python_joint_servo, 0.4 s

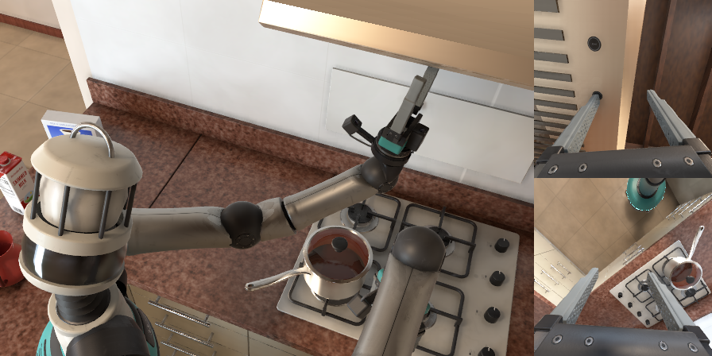R joints 124 38 -107 82 -65 98 -138, 444 -179 502, 0 0 -100, 0 100 0, 80. L joints 76 -15 5 38 -9 56 -134, 592 52 816, 17 -3 98, -81 -57 12, 79. Torso joints 457. Camera 103 -467 1324, 26 61 -75, 92 -39 1
right.servo_j([2.160, 0.658, -1.867, 1.423, -1.130, 1.717, -2.413])
right.gripper.move(0.080)
left.servo_j([1.328, -0.259, 0.081, 0.661, -0.157, 0.977, -2.346])
left.gripper.move(0.079)
torso.move(0.457)

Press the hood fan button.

right.servo_j([2.160, 0.659, -1.867, 1.424, -1.130, 1.718, -2.413])
left.servo_j([1.179, -0.266, 0.056, 0.829, -0.177, 0.956, -2.328])
